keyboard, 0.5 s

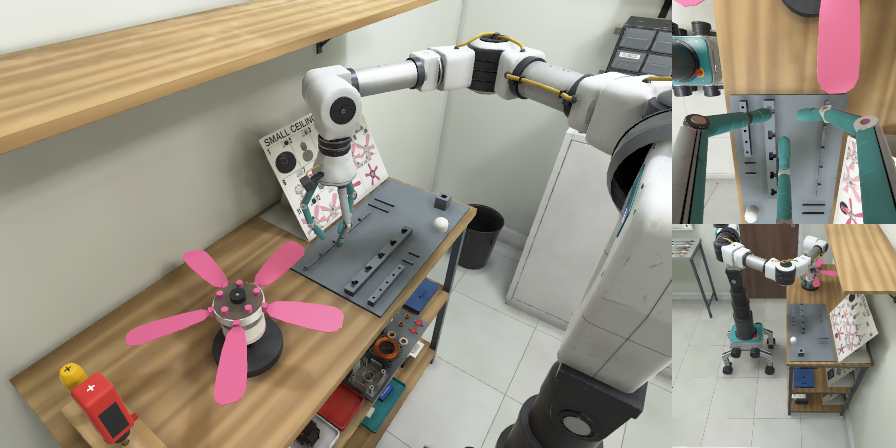R -5 565 686, -1 100 -1, -40 0 92, 35, tips 0 -24 200, 20 12 199, -20 12 199. Base. Camera 1544, 0 61 79, 100 0 0

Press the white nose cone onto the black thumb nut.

> d99 f29 w84 e18 x1
